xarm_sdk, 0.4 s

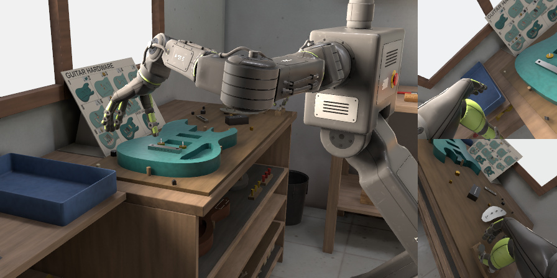R 484 -558 68, 0 0 -100, 76 65 0, 25, tips 15 26 125, 24 66 125, 6 67 126, -10 40 66, -22 39 59. L 418 420 185, 0 0 -100, -99 -11 0, 96, tips 15 12 123, 21 -106 124, 4 -106 125, -13 -107 122, -28 -104 102. Base. Camera -333 1240 496, 52 -80 -29, -84 -55 1
right.set_servo_cartesian([483.8, -557.6, 67.6, 179.8, -0.1, 130.7])
right.set_gripper_position(224)
right.move_thumb(15.2, 26.5, 124.7)
right.move_index(24.1, 66.5, 125.2)
right.move_middle(6.3, 67.1, 125.6)
right.move_ring(-9.9, 40.0, 66.4)
right.move_little(-21.7, 39.2, 59.3)
left.set_servo_cartesian([418.3, 419.5, 184.7, 179.9, 0.1, -83.4])
left.set_gripper_position(850)
left.move_thumb(15.0, 12.0, 123.1)
left.move_index(21.1, -105.7, 124.2)
left.move_middle(4.0, -106.2, 125.3)
left.move_ring(-12.5, -106.9, 121.5)
left.move_little(-28.1, -104.4, 102.2)
base.move(0.0, 0.0, 0.0)

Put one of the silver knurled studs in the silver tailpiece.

right.set_servo_cartesian([484.3, -557.1, 51.5, 179.8, -0.1, 130.8])
right.move_thumb(15.4, 26.5, 124.7)
right.move_index(23.9, 65.6, 124.7)
right.move_middle(6.3, 67.2, 125.7)
right.move_ring(-10.0, 40.2, 66.2)
right.move_little(-21.5, 39.2, 59.3)
left.set_servo_cartesian([418.5, 419.5, 184.7, 179.9, 0.2, -83.4])
base.move(0.1, 0.0, 0.0)
